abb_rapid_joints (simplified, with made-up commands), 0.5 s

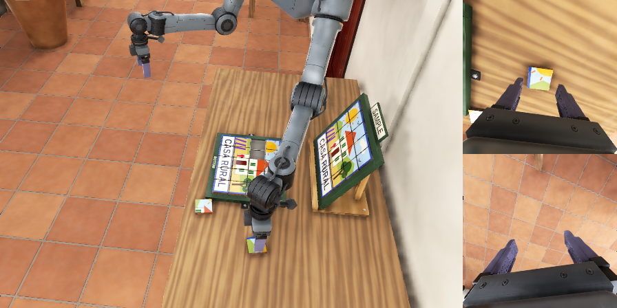R joints 19 1 6 81 -4 -101 -3, 540 -293 942, 0 0 -100, 0 100 0, 94. L joints 25 24 39 52 -19 -86 -47, 457 636 896, 0 0 -100, 35 94 0, 67. Torso joints 583. Base. Camera 817 1173 1873, -31 -64 -71, -91 41 3
T_ROB_R: MoveAbsJ [19.2,1.4,6.2,81.3,-3.9,-100.5,-2.5], v10, fine, tool0;
T_ROB_R: g_MoveTo 94.0;
T_ROB_L: MoveAbsJ [24.9,24.2,39.0,51.7,-18.5,-85.5,-46.8], v10, fine, tool0;
T_ROB_L: g_MoveTo 67.0;
Set_torso [582.6];
Set_base [0.0,0.0,0.0];

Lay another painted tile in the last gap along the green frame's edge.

T_ROB_L: MoveAbsJ [25.3,25.0,37.2,46.2,-16.3,-80.6,-45.8], v50, fine, tool0;
Set_base [0.1,-0.1,0.0];
